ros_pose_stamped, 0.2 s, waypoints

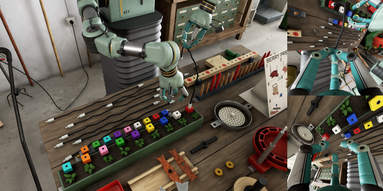R 638 -96 196, 1 29 -96, -92 -36 -12, 36, tips 0 -26 146, 22 13 146, -23 13 146. L 514 42 329, 0 -47 -89, 71 -62 33, 0, tips 0 3 147, 8 -5 148, -6 -5 148. Base. Camera 1106 -519 802, -62 36 -70, 50 86 0
right_pose: {position: {x: 0.6383, y: -0.0961, z: 0.1960}, orientation: {x: -0.822, y: 0.551, z: 0.079, w: 0.123}}
right_gripper: {position: 0.0361}
right_thumb: {thumb_x: 0.0000, thumb_y: -0.0261, thumb_z: 0.1464}
right_index: {index_x: 0.0224, index_y: 0.0129, index_z: 0.1463}
right_middle: {middle_x: -0.0228, middle_y: 0.0130, middle_z: 0.1463}
left_pose: {position: {x: 0.5144, y: 0.0425, z: 0.3291}, orientation: {x: 0.895, y: 0.377, z: -0.092, w: 0.221}}
left_gripper: {position: 0.0000}
left_thumb: {thumb_x: 0.0000, thumb_y: 0.0033, thumb_z: 0.1465}
left_index: {index_x: 0.0078, index_y: -0.0054, index_z: 0.1475}
left_middle: {middle_x: -0.0055, middle_y: -0.0047, middle_z: 0.1475}
base: {forward: 0.0000, left: 0.0000, turn_left: 0.000}

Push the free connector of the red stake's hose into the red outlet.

right_pose: {position: {x: 0.5447, y: -0.1572, z: 0.2260}, orientation: {x: -0.816, y: 0.559, z: 0.092, w: 0.119}}
right_gripper: {position: 0.0359}
right_thumb: {thumb_x: 0.0000, thumb_y: -0.0255, thumb_z: 0.1464}
right_index: {index_x: 0.0229, index_y: 0.0136, index_z: 0.1462}
right_middle: {middle_x: -0.0224, middle_y: 0.0135, middle_z: 0.1462}
left_pose: {position: {x: 0.5145, y: 0.0308, z: 0.3311}, orientation: {x: 0.820, y: 0.519, z: -0.129, w: 0.204}}
left_gripper: {position: 0.0399}
left_thumb: {thumb_x: 0.0000, thumb_y: -0.0234, thumb_z: 0.1270}
left_index: {index_x: -0.0260, index_y: 0.0148, index_z: 0.1169}
left_middle: {middle_x: 0.0264, middle_y: 0.0150, middle_z: 0.1168}
base: {forward: -0.0001, left: -0.0002, turn_left: 0.000}
